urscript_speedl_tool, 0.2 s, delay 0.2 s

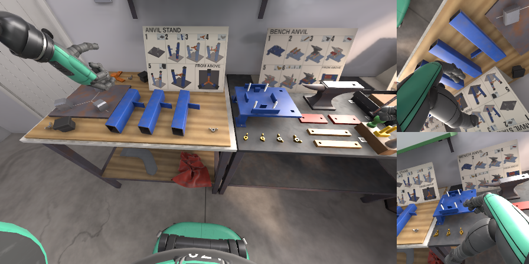R 401 209 165, -75 58 31, 30 -11 95, 96, tips 15 -12 123, 21 106 124, 4 106 125, -13 107 122, -28 104 102. L -298 183 418, 28 21 94, -8 -97 24, 76, tips 15 -1 124, 24 -92 125, 7 -93 125, -10 -40 66, -21 -39 60. Base. Head 4 42. Camera 452, -1 78 63, 100 1 0

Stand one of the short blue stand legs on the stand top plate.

speedl(in_tool([0.000, 0.000, 0.000, 0.00, 0.00, 0.00]), a=5) # right
rq_move(0) # right
set_thumb([0.000, 0.000, 0.000]) # right
set_index([0.000, 0.000, 0.000]) # right
set_middle([0.000, 0.000, 0.000]) # right
set_ring([0.000, 0.000, 0.000]) # right
set_little([0.000, 0.000, 0.000]) # right
speedl(in_tool([0.054, -0.037, 0.027, -0.15, 0.20, -1.03]), a=5) # left
rq_move(52) # left
set_thumb([0.000, 0.000, 0.000]) # left
set_index([0.000, 0.000, 0.000]) # left
set_middle([0.000, 0.000, 0.000]) # left
set_ring([0.000, 0.000, 0.000]) # left
set_little([0.000, 0.000, 0.000]) # left
set_base([0.000, 0.000, 0.00])
set_head([0.00, 0.00])
